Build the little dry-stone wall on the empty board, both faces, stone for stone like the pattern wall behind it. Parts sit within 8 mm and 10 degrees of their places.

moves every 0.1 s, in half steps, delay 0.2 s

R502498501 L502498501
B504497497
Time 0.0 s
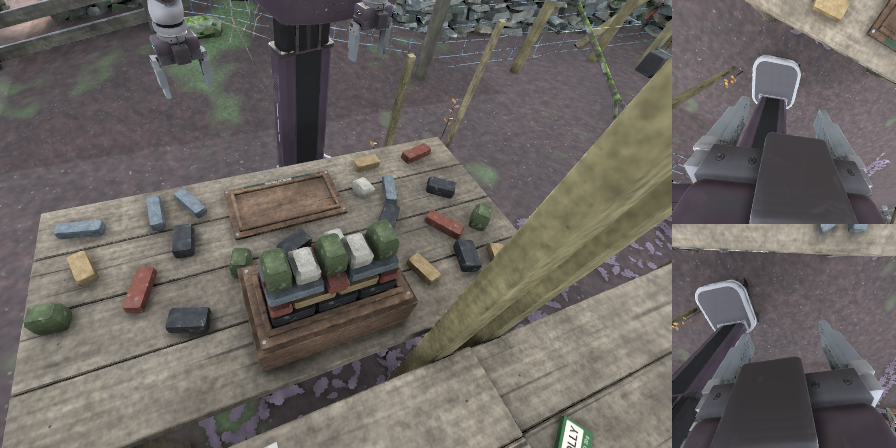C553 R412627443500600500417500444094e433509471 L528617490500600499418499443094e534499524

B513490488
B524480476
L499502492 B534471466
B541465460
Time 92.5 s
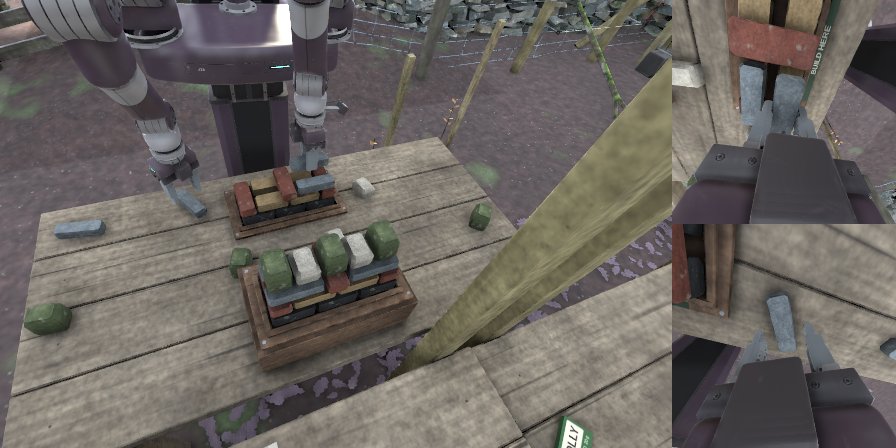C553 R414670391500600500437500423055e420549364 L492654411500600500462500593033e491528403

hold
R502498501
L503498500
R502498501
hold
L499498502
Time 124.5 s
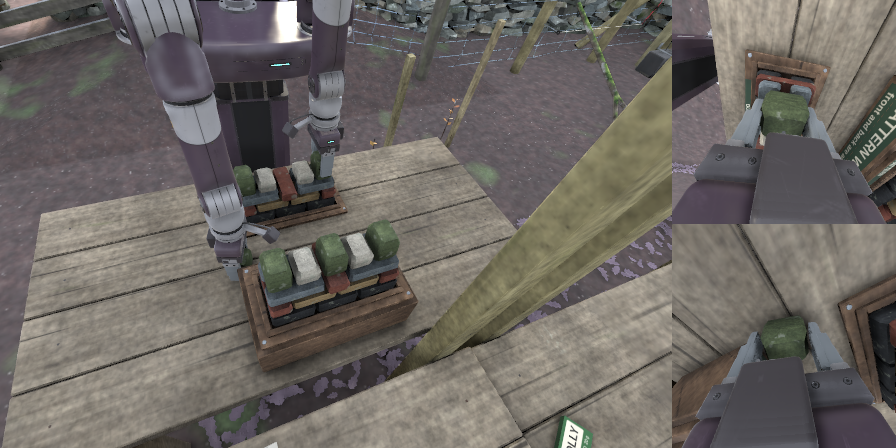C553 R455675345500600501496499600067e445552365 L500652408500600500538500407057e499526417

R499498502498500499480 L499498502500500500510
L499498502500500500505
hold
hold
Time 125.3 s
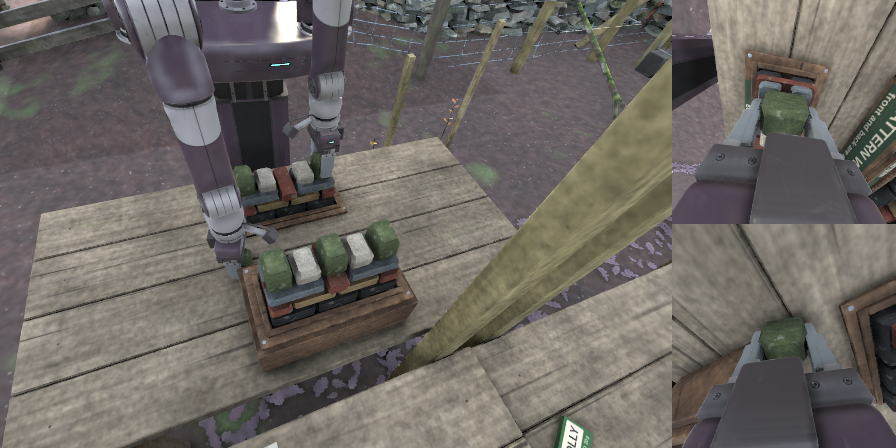C553 R455675345500600500496500600057e445551365 L500652408500600500538500407062e499524417

R515428529500492500500 L519430506
R526426547500490500500 L550444512
R535428560500488500500 L583464517502500501532
R541436571502486501500 L602480520
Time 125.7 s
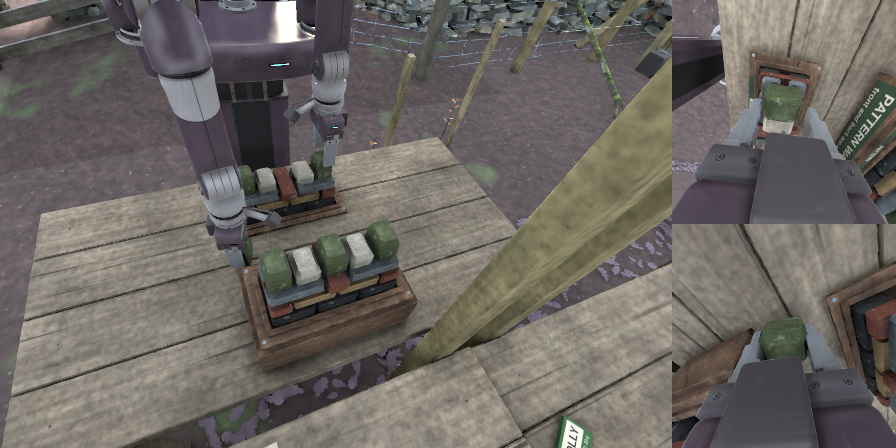C553 R457662349500600500491500600057e447537370 L504639408500600499538500407062e504512419

R545444577502486501500 L606492522
R545450579502488501500e518472534 L605500523e600498487
R542450580501488498500 L599506524
R539450583500486500500 L588512521
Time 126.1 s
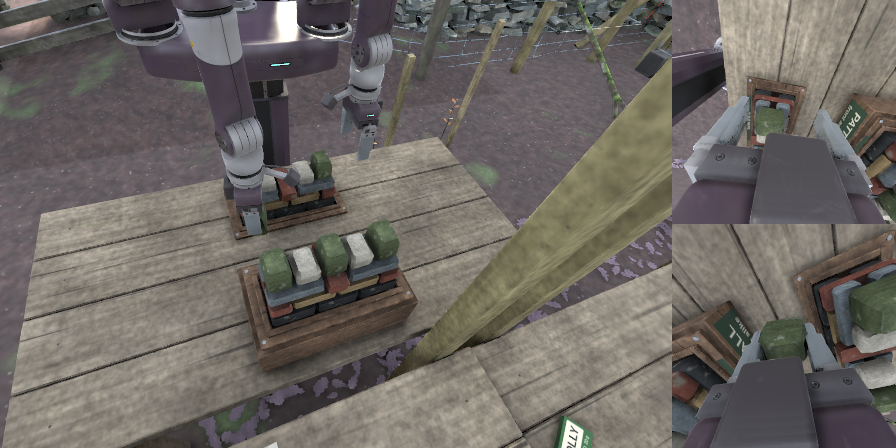C553 R467650365500600499481500598057e454524382 L526635412499600500538501407094e522509422

R534450586500486500500 L576514519
R524450588501488498500 L559514515
R514456587503488500500 L540510509
R501486578502488501500e502480537 L519504503e543502482
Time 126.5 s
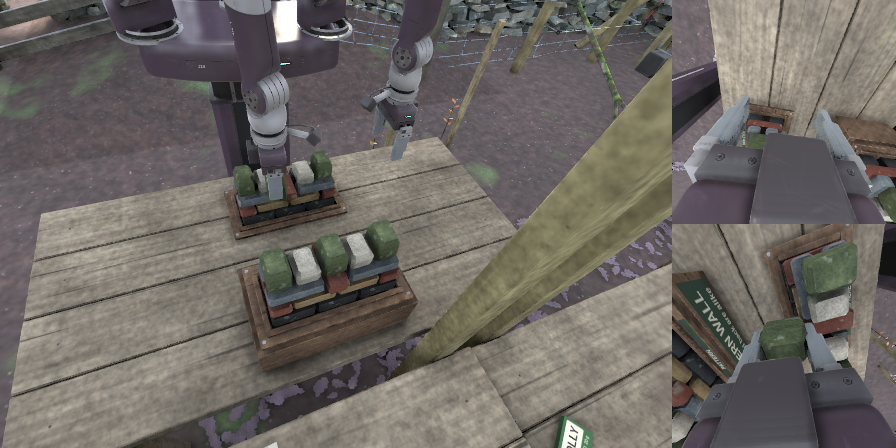C553 R475639382500600499472501596057e459514397 L545637416499600500538501407094e537512424

R493516563500490500500e525508532 Le535496478
R495528539500494500500e528520517
R497526521500496500500 L499498502
R496516510
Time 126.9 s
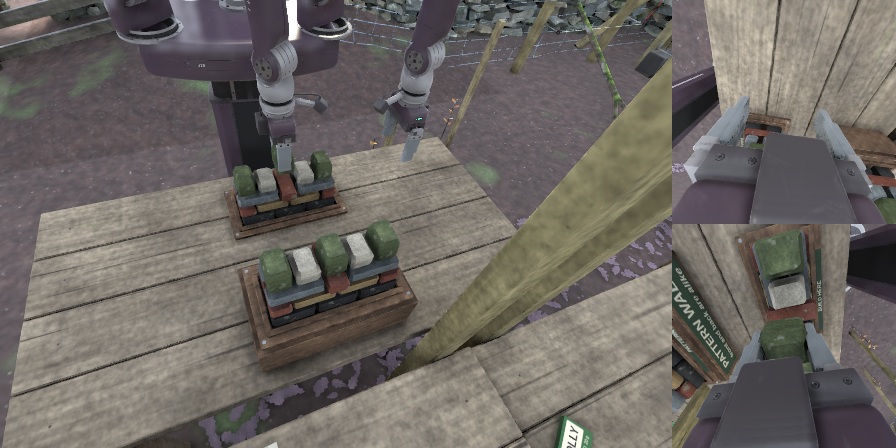C553 R476639397500600499464500593057e463514405 L549638417500600500538501407094e542512422

R496504505500498500500
hold
hold
R497516500
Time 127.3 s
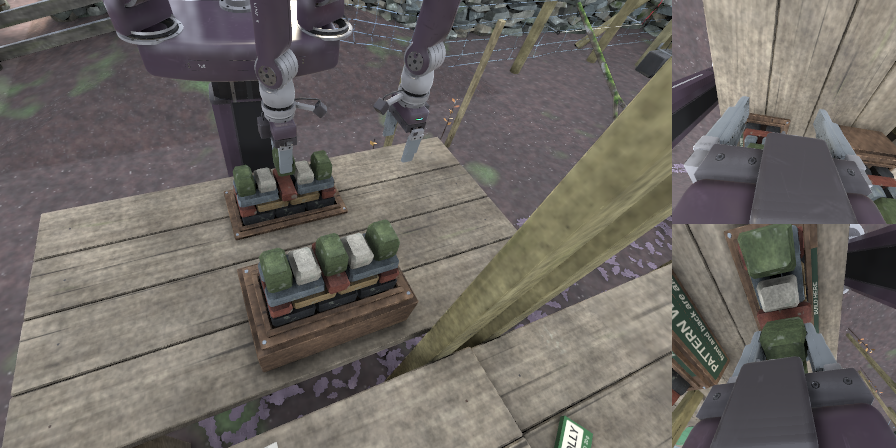C553 R476642399500600500463500593057e465516405 L549638417500600500538500407094e542512422

R497536500
R498538499
R497530500
R496522502e507514495 Le493502505
